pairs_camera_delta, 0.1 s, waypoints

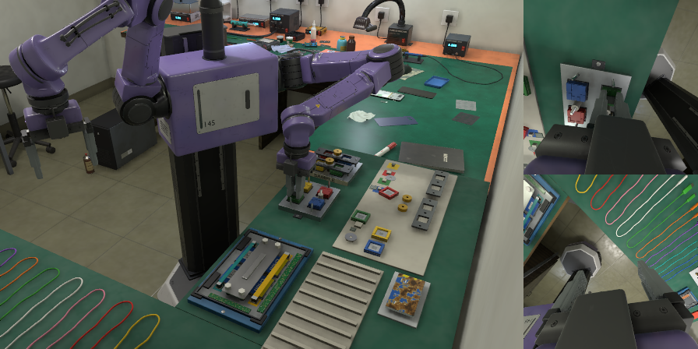R -390 -21 934, 1 85 53, -88 26 -40, 94. L 92 48 1282, 1 85 53, -88 -25 41, 16. Base. Camera 1563, -1 -85 -53

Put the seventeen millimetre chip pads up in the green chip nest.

R: position x=+0 y=+0 z=+0 | L: position x=+0 y=+1 z=+1 grip=-3 | base forward=+0 left=+0 turn_left=+0.0
